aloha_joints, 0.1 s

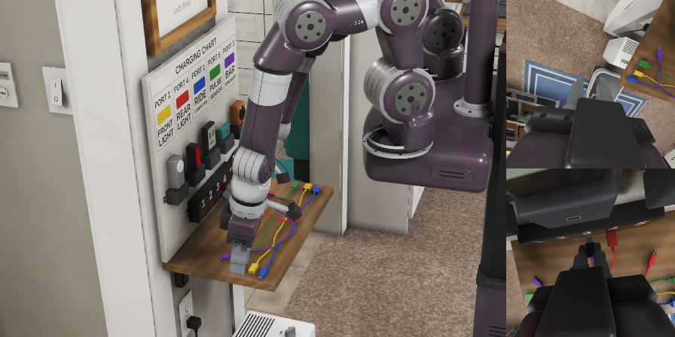R joints -30 35 73 49 72 -16 -45, 516 0 72, 51 0 -86, 0 -100 0, 16. L joints 34 4 77 85 48 7 -72, 351 348 128, 17 2 -99, 17 -99 1, 27. Torso joints 914. Base. Camera -161 1501 983, 34 -82 -46, -93 -36 -4
[0.594, 0.077, 1.339, 1.477, 0.842, 0.119, -1.255, 0.28, -0.532, 0.616, 1.266, 0.859, 1.256, -0.285, -0.779, 0.17, 0.914, 0.000, 0.000, 0.000]

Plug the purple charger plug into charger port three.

[0.594, 0.076, 1.339, 1.476, 0.842, 0.119, -1.255, 0.28, -0.524, 0.636, 1.236, 0.863, 1.264, -0.281, -0.795, 0.00, 0.914, 0.000, 0.000, 0.000]
